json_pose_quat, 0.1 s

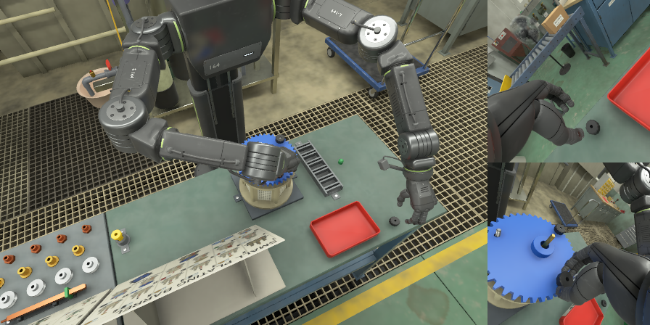R 502 -53 190, 0 0 -100, -45 89 0, 20, tips 13 22 104, 20 55 105, 6 55 105, -9 36 47, -18 36 43. L 720 225 82, 0 0 -100, -98 22 0, 37, tips 13 -14 104, 20 -64 105, 5 -64 105, -9 -34 56, -18 -33 50. Base. Camera 837 -281 824, -53 21 -82, 44 90 -6
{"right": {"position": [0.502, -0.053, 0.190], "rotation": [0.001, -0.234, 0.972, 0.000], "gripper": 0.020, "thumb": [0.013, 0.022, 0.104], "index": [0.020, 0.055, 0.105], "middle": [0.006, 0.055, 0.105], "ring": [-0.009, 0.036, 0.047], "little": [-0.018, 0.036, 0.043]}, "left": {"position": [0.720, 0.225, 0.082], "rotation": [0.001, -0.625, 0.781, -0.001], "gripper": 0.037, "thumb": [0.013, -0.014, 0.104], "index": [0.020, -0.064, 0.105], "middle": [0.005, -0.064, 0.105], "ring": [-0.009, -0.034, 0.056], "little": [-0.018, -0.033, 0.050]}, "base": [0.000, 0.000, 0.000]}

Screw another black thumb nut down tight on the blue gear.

{"right": {"position": [0.502, -0.053, 0.186], "gripper": 0.005, "thumb": [0.014, 0.032, 0.102], "index": [0.019, 0.051, 0.104], "middle": [0.005, 0.049, 0.104], "little": [-0.018, 0.035, 0.043]}, "left": {"position": [0.720, 0.226, 0.082], "gripper": 0.036, "thumb": [0.012, -0.015, 0.104], "middle": [0.006, -0.064, 0.105], "ring": [-0.009, -0.034, 0.055], "little": [-0.017, -0.033, 0.050]}}
